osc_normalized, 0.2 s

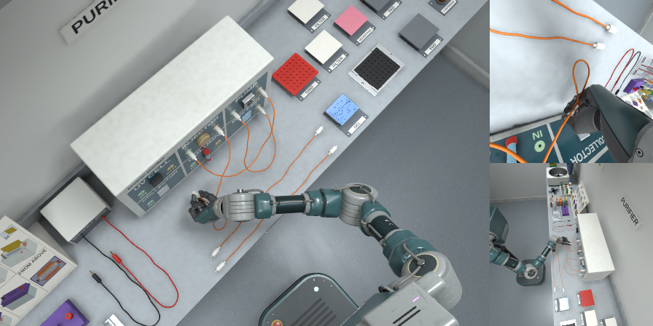R 604 58 73, 88 -3 -47, -34 66 -67, 0, tips 23 41 124, 24 58 127, 2 51 123, -10 40 66, -22 39 59. Base. Camera 292 161 1483, 20 -19 -96, -66 -76 1

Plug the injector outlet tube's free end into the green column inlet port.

[-0.050, 0.116, -0.031, 0.008, 0.262, -0.047, 1.00, 0.000, 0.000, 0.000, 0.000, 0.000, 0.000, 0.000, 0.000, 0.000, 0.000, 0.000, 0.000, 0.000, 0.000, 0.000, 0.000, 0.000, 0.000]
